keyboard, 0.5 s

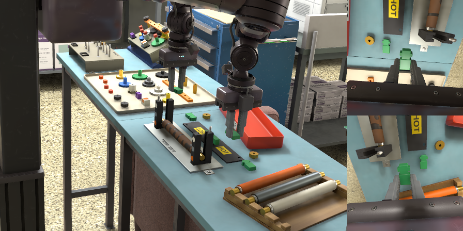R 195 592 1375, -1 100 0, 91 1 41, 21. L 44 593 1709, -1 100 0, -91 -1 -41, 21. Base. Camera 706, 2 37 93, 100 -6 0

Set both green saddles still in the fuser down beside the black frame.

R> d10 f81 s1 x9 L> d6 f81 w9 x9
